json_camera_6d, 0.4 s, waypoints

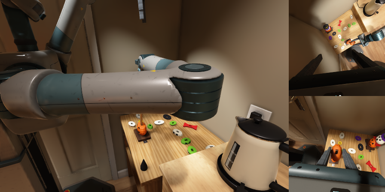R -26 3 773, -15 57 80, 95 -15 29, 47. L -7 -471 793, 10 92 37, -9 38 -92, 128. Base. Camera 577, -3 -92 -38
{"right": {"position": [-0.026, 0.003, 0.773], "rotation": [-0.289, -0.804, 0.519, 0.945, -0.154, 0.288], "gripper": 0.047}, "left": {"position": [-0.007, -0.471, 0.793], "rotation": [0.991, -0.060, -0.123, -0.091, 0.380, -0.920], "gripper": 0.128}, "base": [0.000, 0.000, 0.000]}

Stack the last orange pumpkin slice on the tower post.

{"right": {"position": [-0.022, 0.119, 0.822], "rotation": [-0.289, -0.804, 0.519, 0.945, -0.154, 0.288], "gripper": 0.041}, "left": {"position": [-0.007, -0.471, 0.793], "rotation": [0.991, -0.059, -0.122, -0.091, 0.380, -0.921], "gripper": 0.128}, "base": [0.000, 0.000, 0.000]}
